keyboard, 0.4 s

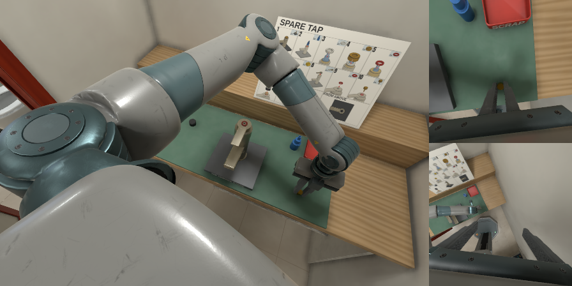R 415 -58 93, 12 99 -7, 54 -12 -83, 128. L 304 677 253, 0 100 0, 91 0 -42, 18. Base. Head 44 56. Camera 719, 0 83 56, 100 0 0

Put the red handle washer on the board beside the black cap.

L> z17
